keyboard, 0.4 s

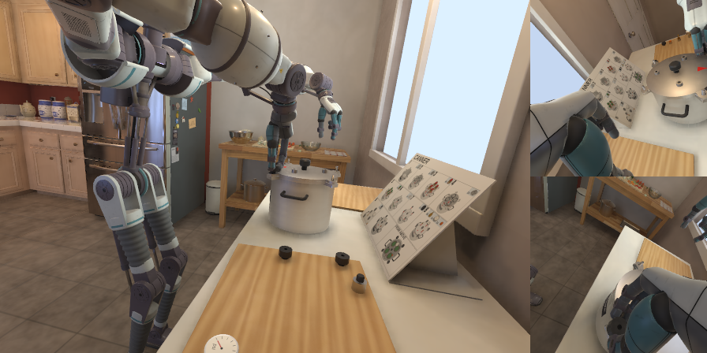R 37 145 759, -8 98 -17, 29 19 94, 24, tips 21 36 153, 34 80 155, 9 79 154. L 275 63 1115, -1 100 0, -45 0 89, 37, tips 21 -19 154, 21 -97 155, 9 -55 93. Base. Camera 1213, 2 24 97, 100 -8 0

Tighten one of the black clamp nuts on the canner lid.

R> e32 x15 L> x1
